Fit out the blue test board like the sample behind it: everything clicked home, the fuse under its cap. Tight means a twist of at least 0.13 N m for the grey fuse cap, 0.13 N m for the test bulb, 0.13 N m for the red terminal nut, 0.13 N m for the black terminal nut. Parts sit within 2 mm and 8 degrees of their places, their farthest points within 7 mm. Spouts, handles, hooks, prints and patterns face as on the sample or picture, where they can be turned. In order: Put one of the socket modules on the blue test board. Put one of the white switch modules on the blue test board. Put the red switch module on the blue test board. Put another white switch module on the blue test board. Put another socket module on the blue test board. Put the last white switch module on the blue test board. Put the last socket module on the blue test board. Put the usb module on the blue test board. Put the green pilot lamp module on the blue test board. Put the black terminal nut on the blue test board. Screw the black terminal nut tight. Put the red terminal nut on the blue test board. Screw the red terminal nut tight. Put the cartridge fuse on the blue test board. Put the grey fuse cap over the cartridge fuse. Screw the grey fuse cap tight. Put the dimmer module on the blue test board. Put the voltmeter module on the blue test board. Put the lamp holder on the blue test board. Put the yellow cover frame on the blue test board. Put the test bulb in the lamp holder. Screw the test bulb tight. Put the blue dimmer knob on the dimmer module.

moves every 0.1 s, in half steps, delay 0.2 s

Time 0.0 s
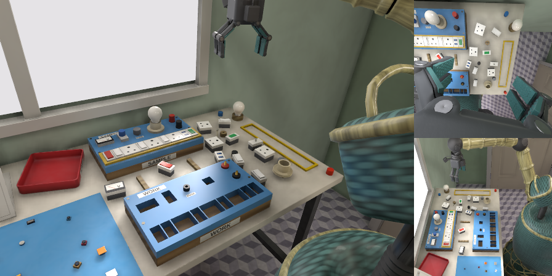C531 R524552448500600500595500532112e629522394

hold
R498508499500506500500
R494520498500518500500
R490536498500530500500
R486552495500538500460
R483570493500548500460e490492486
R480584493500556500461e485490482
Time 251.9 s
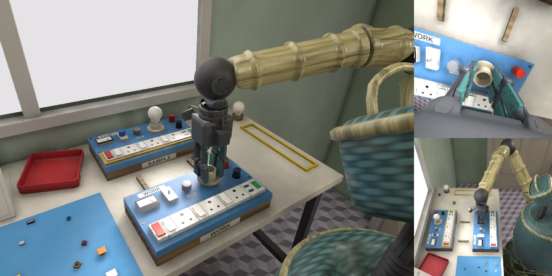C531 R505607389500600500583500556032e623534412

R500518500e494508508
R500524500e494508508
R500528500
R500536500
R500540500
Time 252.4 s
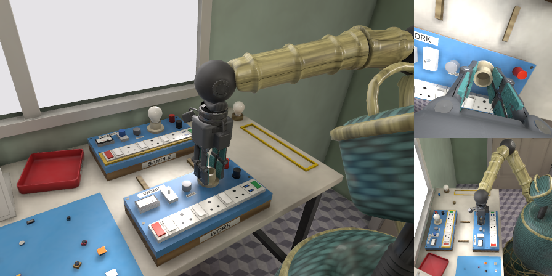C531 R505608389499600500583500556032e623535413

R500540500
R500538500
R500524500
R500512500
R500504500
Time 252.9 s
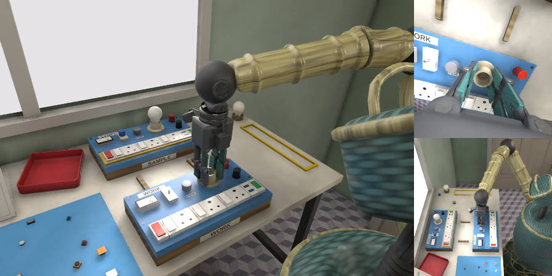C531 R505608389499600500583500556032e623535413

R500498500
hold
R500496500
Re495504507
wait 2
R498498499500500497511
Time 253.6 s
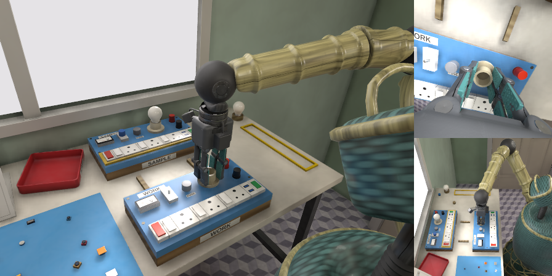C531 R505608389499600500583500556032e623535413

hold
hold
R500502500
hold
hold
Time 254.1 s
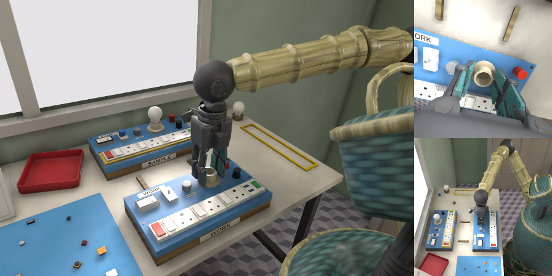C531 R505608389500600500583500555043e622535413

hold
hold
R500488500
R500474500
R505462503
R512458511500500500531
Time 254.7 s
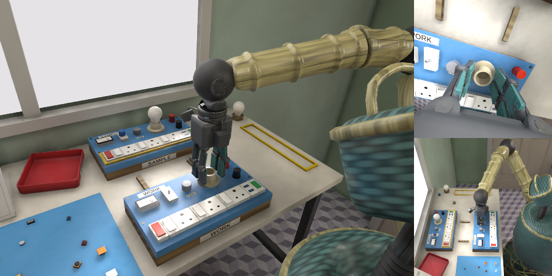C531 R505607389500600500583500555043e622534413

R528464530e537508507
R545474551e555520516
R559486569e568526518
R566492573e575530519
R571498577e577532520
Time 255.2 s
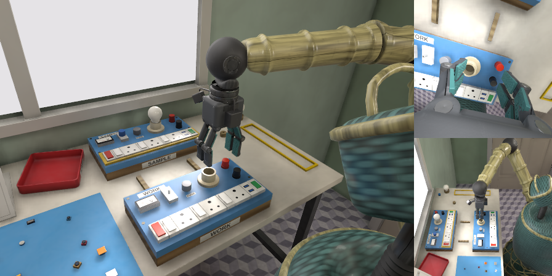C531 R513598397500600500583500555074e630535413

R571502580e576534517
R572506578e573536515
R571508580e571540514
R571512580e568540511
R571514580e566540510
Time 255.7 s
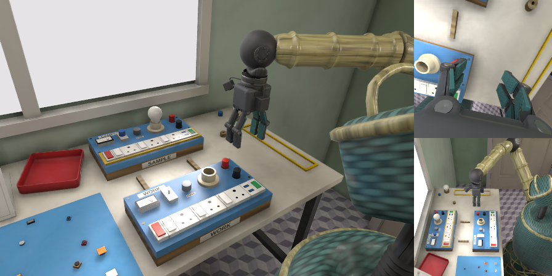C531 R532598418500600500583500556074e651545418

R570516578e563542508
R568518577e559542507
R566522573e554542506
R562526568e551538504
R552528559e541534504
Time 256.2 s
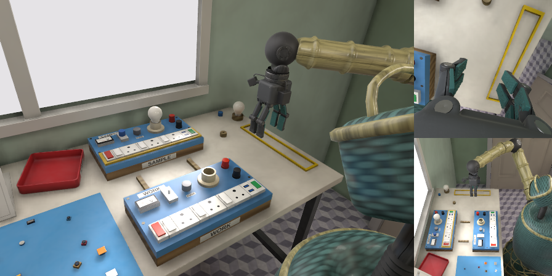C531 R552602440500600499583500555074e669556420

R540528548
R525526530
R514520515
R505512506
R500506503
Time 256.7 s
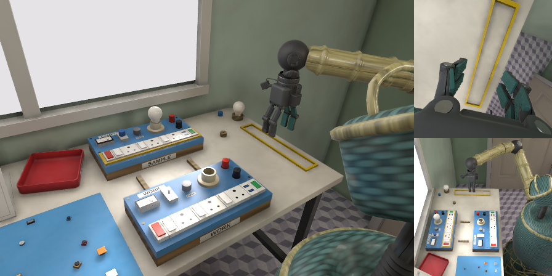C531 R563610452500600500583500555074e679565422

hold
R500500500
hold
hold
hold
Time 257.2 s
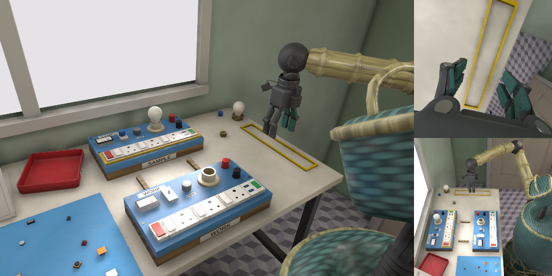C531 R564611453501600500583499555074e679566422

hold
R498500499
hold
R497500498
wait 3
R500506500
R500514500499498502500
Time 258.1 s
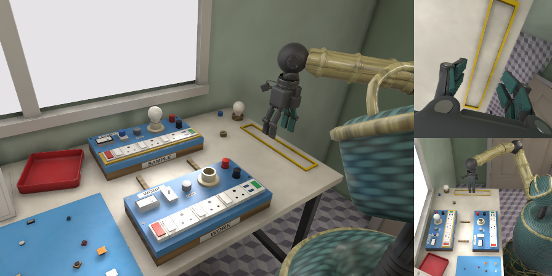C531 R564611453501600500583499555074e679566422

R500528500
R501538498500500500500e506518509
R498542499e505520511
R500540500
R500526500
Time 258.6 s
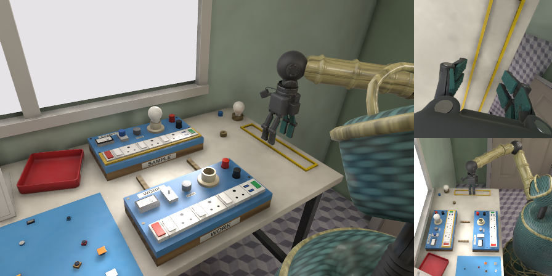C531 R564618453500600500583500556074e680568423

R498512499
R498504499
hold
R500500500500500500474
hold
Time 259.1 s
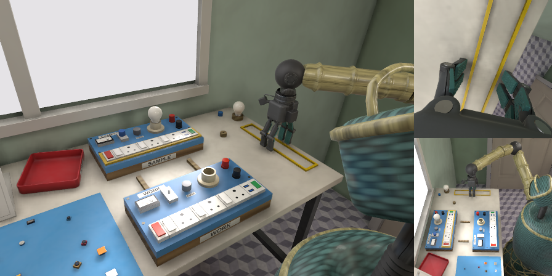C531 R564623453500600500583500556074e681570424

hold
hold
hold
hold
R498484499
R496468495500496500500
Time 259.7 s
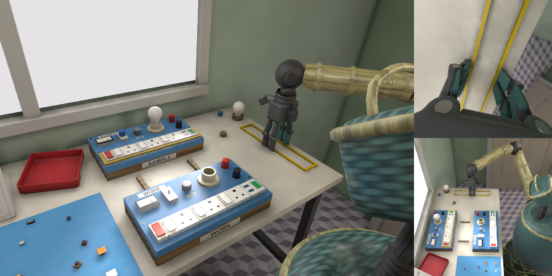C531 R564623453500600500583500556057e681570424

R486456478500488500500
R476452458500480500500e482480497
R462452439501470498500e473476500
R454456426500462500500e463472501
R447462419500458500500e457470502
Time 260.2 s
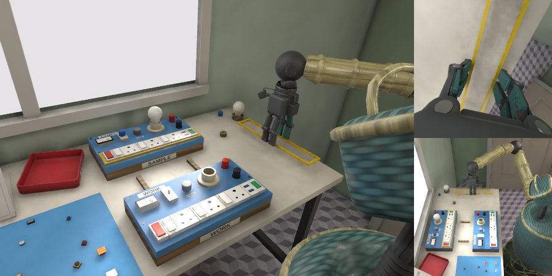C531 R561615448500600500578500563057e678566423

R445466415500458500500e453472504
R443470411498456499500e449472506
R443474411497454500500e447474506
R443478411497454500500e442474506
R444482409499454502500e439476506
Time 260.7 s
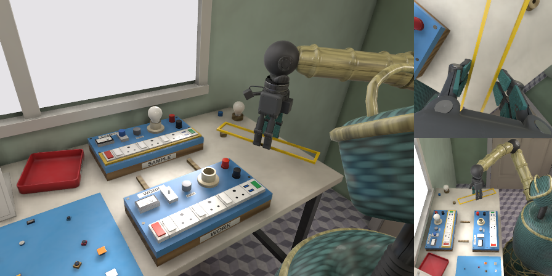C531 R547604426501600501549499587057e666558423

R443484408500454500500e434476507
R443486408498452499500e427478507
R441490410497452500500e423480505
R441492410497454500500e421482505
R441494410499454502500e416484504
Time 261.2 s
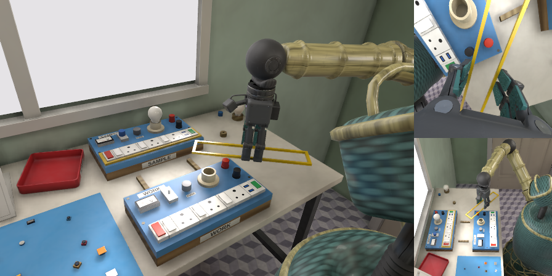C531 R531599402501600501507499600057e649551425

R440500409499452502500e412488504
R445506412497454500500e411490501
R449512420498458499500e414494501
R455520432500466500500e426500501
R465526446499474502500
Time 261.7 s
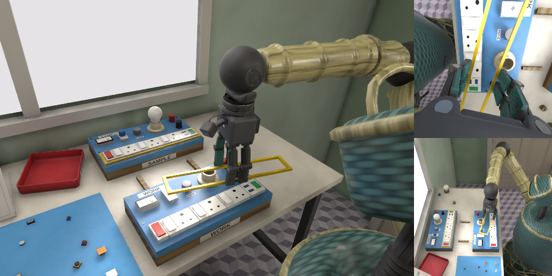C531 R516598378500600500464500593057e626546425

R480526466499482502500
R490524483499490502500
R496516495
R497508500
hold
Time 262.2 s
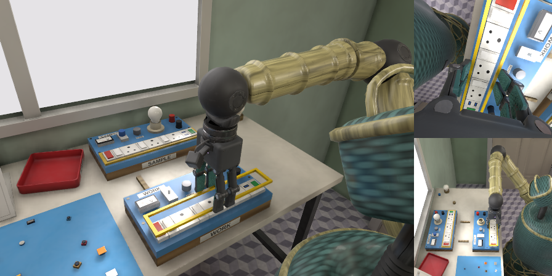C531 R508605365500600501444500583057e612547425

hold
hold
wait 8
R504504498505500506500
R507506497512500511500
R510506497514500512500
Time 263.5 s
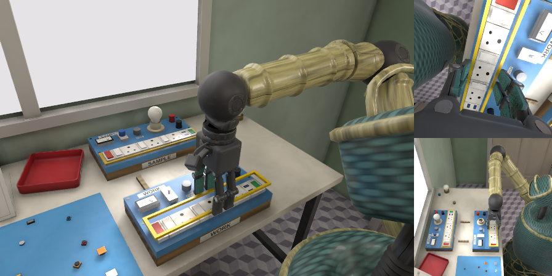C531 R507606365500600500444500583057e612547426

R505508496510500510500e515494496
R501510498e505502503
R498508499
R497506498
R495502497
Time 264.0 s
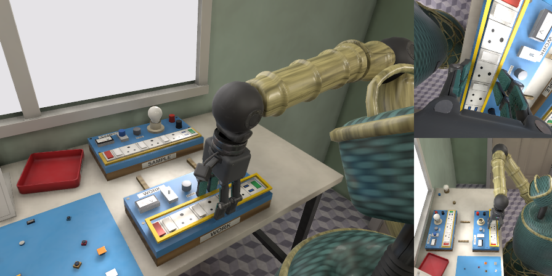C531 R509608365491599509445487582057e615545424

R495504497501500498500
R498504499502500497500
R498504503
R497502508498500499500
R498502506493500495500
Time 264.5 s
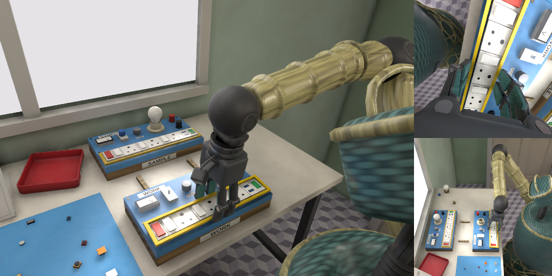C531 R508609364493599510444488582057e613544423

R498502503489500492500
R498504503487500491500
R499504502489500492500
R500504500493500495500
hold
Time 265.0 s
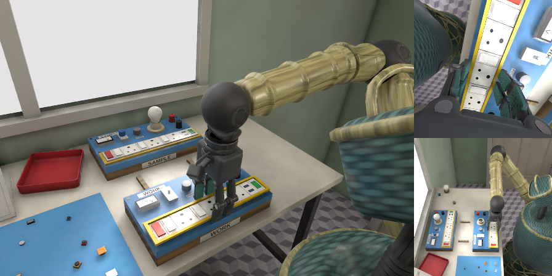C531 R507610365498600502444497583057e612547426

hold
R500500500
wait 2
R500506500
R501512498e494508508
R501522498
R502534501
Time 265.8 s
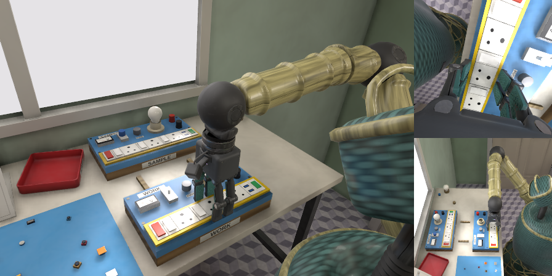C531 R507611365500600499444500583057e611548427

R500542500
R500548500
R503548500
R503546500
R503528500
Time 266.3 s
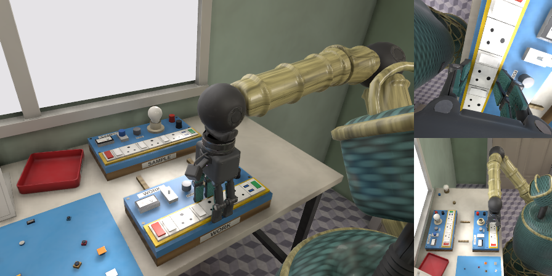C531 R507611365499600500444500583057e611549428

R503512500e498508503
R501502498
R501498498
R501496498
hold
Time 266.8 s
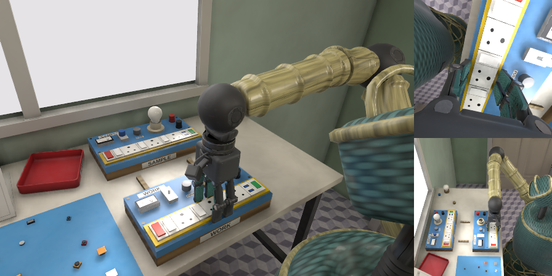C531 R507611365499600500444500583057e611549427

hold
R501498498498500499510
hold
hold
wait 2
R500500500
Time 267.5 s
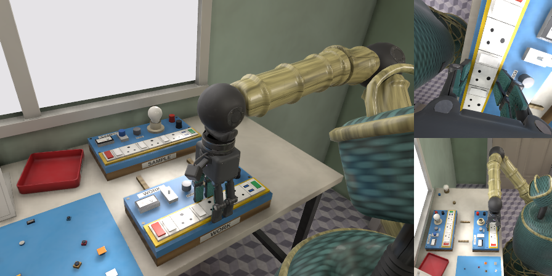C531 R507611365500600500444500583057e611549427

hold
hold
hold
R501486498
R502468501503500500500
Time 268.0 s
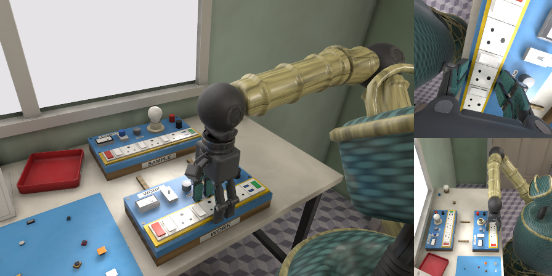C531 R507611365500600499444501583067e611549428

R502452514e512490494
R506444529500500500492e522498501
R511446557500502500500e536506508
R515452576e545514512
R519462591500504500500e547520516
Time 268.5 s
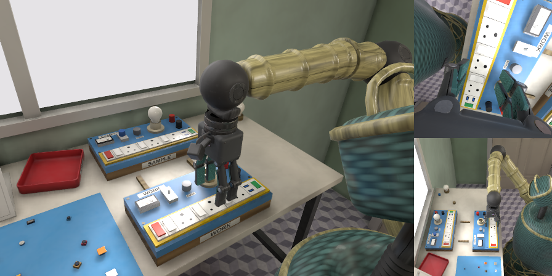C531 R509600370500600500444500583059e614548427

R520470600e548524519
R521476603500504500500e543526518
R519482604501504498500e541528519
R519486604503504500500e536528518
R521488603503504500500e535526517
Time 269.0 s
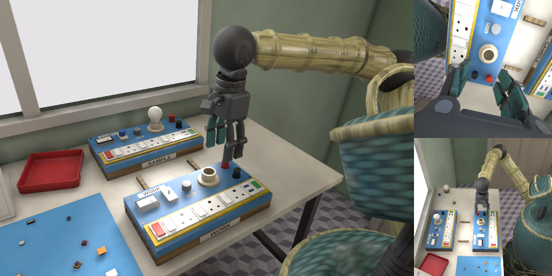C531 R514591396500600499447501585059e627553431

R519492604e534520511
R519494604500504500500e536498494
R521496605e533496491
R522496604503504500500e528492488
R520502607503504500500e522492489
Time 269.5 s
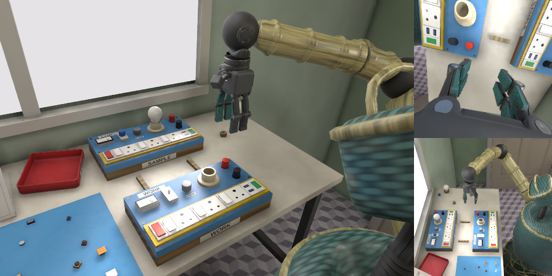C531 R520589424500600499450501587059e636559434

R519500604503504500500
R519502604503504500500
R518506606e506506502
R518508606502504501500e502496497
R519508604502504501500e498502503
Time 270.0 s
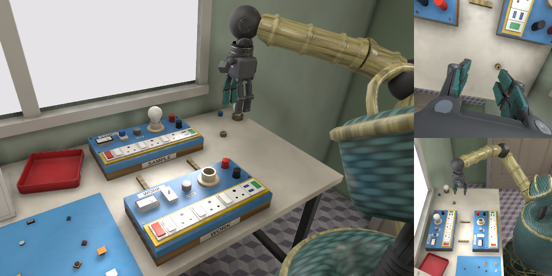C531 R526589453500600499453501588059e642559433

R521510605503504500500e494514513
R518516606503504500500e488522516
R516518599e486522517
R516520592503504500500e485522518
R513524578
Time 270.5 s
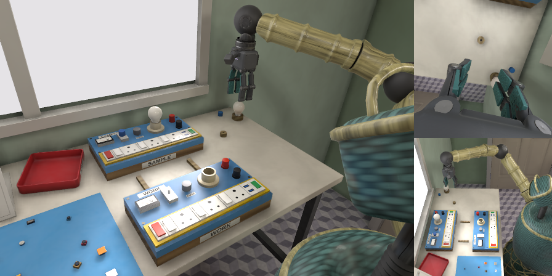C531 R532592481500600499456501590059e641562435

R509528563
R506524541
R501520523
R500514510500502500500
R499508502
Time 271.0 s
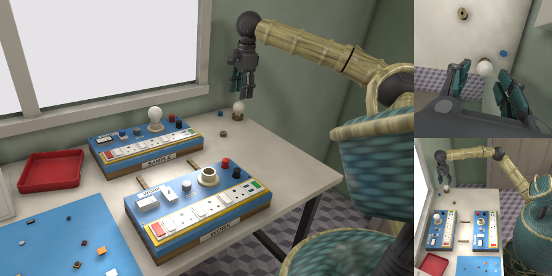C531 R536599498500600500457500590059e638567439

hold
R498500499
hold
hold
hold
R500506500
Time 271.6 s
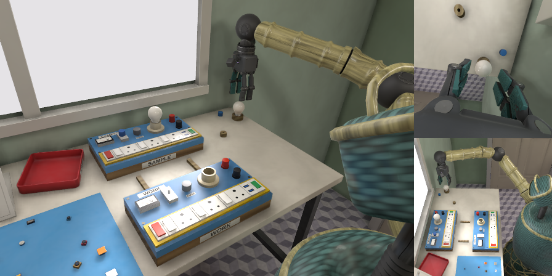C531 R536600499500600499458501591059e638568440

R499514502
R500522503
R500528500e510516507
R500530500502500501500e511518508
R500532500
R500532500
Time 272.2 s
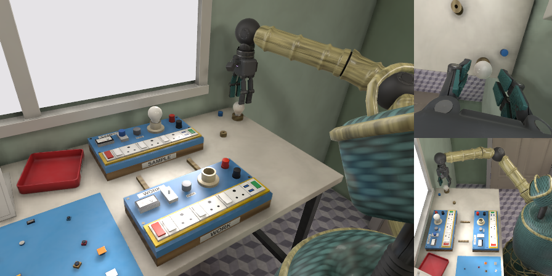C531 R536605499500600500458500591059e639570441

R498530499
R500522500
R501510498
hold
R498500499
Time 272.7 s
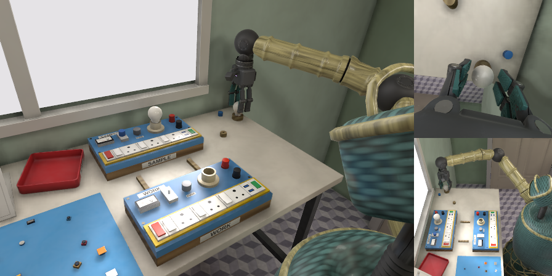C531 R536613500500600500458500591059e641573442

R498500499500500500481
hold
hold
hold
hold
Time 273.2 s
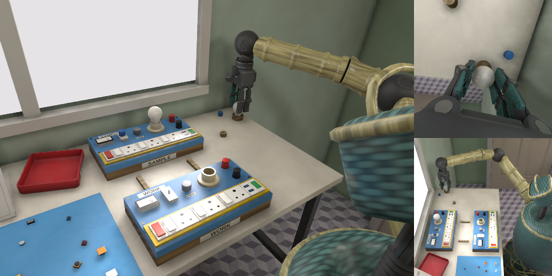C531 R536613499500600500458500591042e641573442

hold
R500486500
R500472500
R497458493e491488496
R494454484501496498500e492486494
R489456460500492500500e498480489
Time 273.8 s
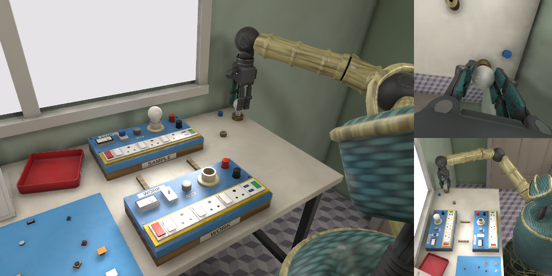C531 R536609499500600500458500591042e641571441

R483458434500490500500e503476485
R478464413500486500500e506476485
R473470403500484500500e504476483
R472474397498482499500e502476484
R472474394498482499500e499476484
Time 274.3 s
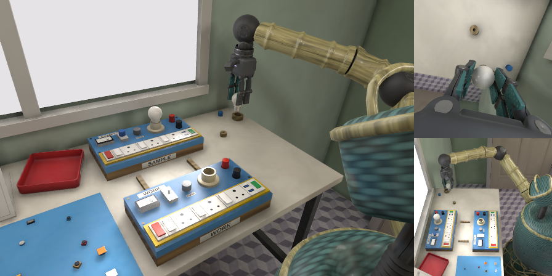C531 R532599484500600501450499586042e641566438

R472478394498482499500e496476485
R473480393498482499500e493478485
R471482392499482502500e490478486
R468484392499482502500e486478485
R470484393497482500500e480476486
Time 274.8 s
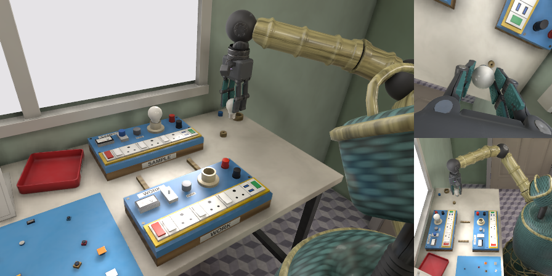C531 R524592455500600501436500577042e640559434

R471486392498482499500e478476487
R471488392498482499500e475478487
R470490390498482499500e472478485
R470492393497482500500e469476485
R470494393499482502500e467476484
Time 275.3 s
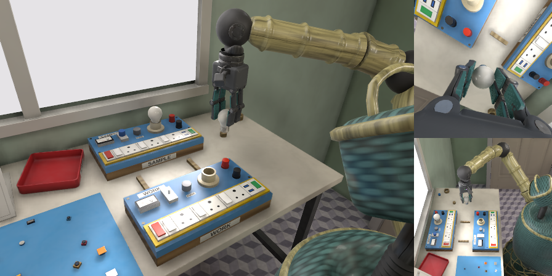C531 R516589426500600501424500565042e635553430

R471498396499482502500e463478483
R473502400498482499500e460480484
R477506415498486499500e464484489
R479510429497488500500
R487514452497492500500
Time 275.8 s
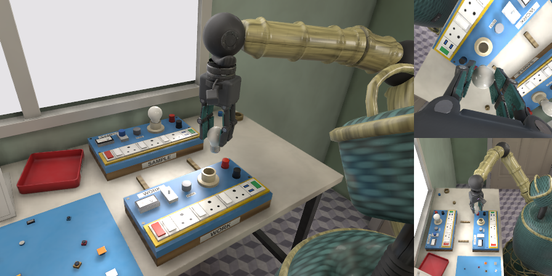C531 R508588399500600501414500552042e626546425

R492516470
R495512487500498500500
R498506496
hold
hold
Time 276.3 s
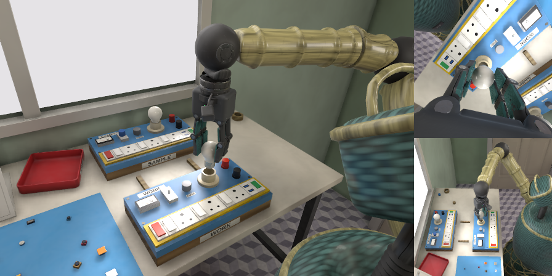C531 R505591389500600501412500547042e620544423

hold
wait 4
R500506500
R500512500
R498512499
R498510499
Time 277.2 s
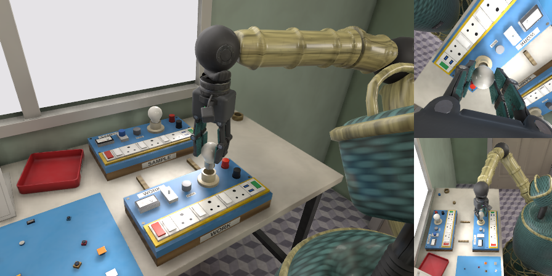C531 R505592389500600500412500547042e620544424

R500510500
R500510500
R500510500
R500510500
R500510500e500510510
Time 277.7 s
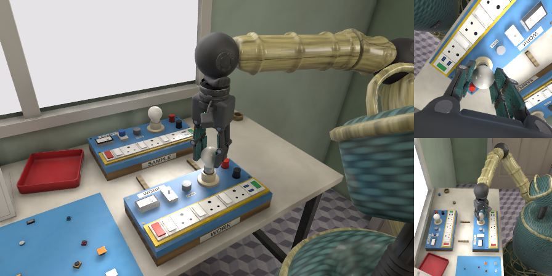C531 R505595389500600500412500547042e620545424

R500510500e499510509
R500508500e500504503
R501506498500500500500
hold
hold
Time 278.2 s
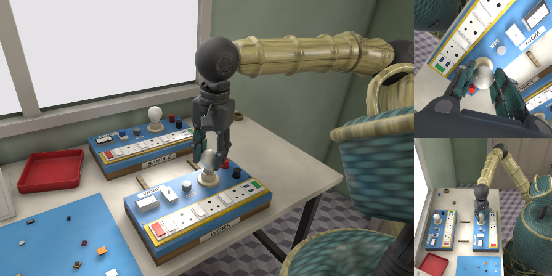C531 R505597389500600501412500547042e620546425

R500504500500546500500
R500504500500592500500e517448448
R501504498500610500500
R500504500500612500500e515440430
R501504498501612498500
